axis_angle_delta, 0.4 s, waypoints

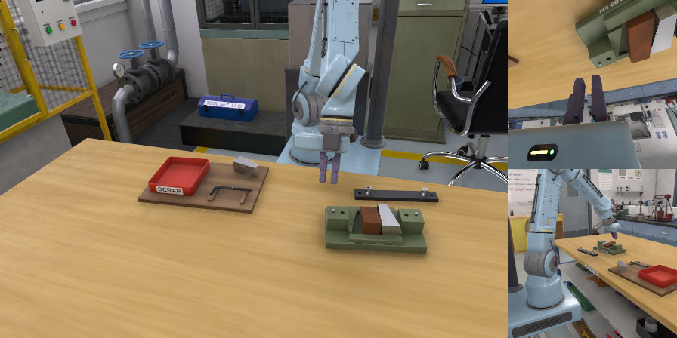R 503 130 112, 42 3 -91, 2 100 4, 11. Camera 1150 225 549, -78 -32 -53, -34 94 -7

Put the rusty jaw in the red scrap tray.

position: 2.8 4.6 -0.7; rotation: 0.28 0.32 -0.90 39.5; gripper: 7.2
